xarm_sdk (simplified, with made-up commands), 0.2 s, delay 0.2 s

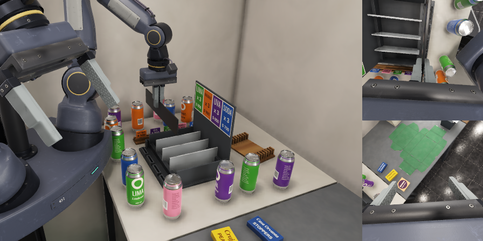R 407 -236 1293, 61 -2 -79, -3 -100 0, 110. L 267 307 1071, 0 0 -100, -69 -73 0, 4. Base. Camera 647 -525 1467, -30 84 -45, 94 35 4
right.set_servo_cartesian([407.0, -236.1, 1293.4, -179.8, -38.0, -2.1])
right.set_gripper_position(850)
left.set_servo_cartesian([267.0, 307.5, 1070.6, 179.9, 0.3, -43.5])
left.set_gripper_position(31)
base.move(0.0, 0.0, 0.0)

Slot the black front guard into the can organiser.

right.set_servo_cartesian([407.6, -235.8, 1293.2, -179.8, -38.0, -2.1])
left.set_servo_cartesian([258.2, 299.6, 972.2, 180.0, 0.2, -43.8])
left.set_gripper_position(2)
base.move(-0.1, -0.1, 0.0)
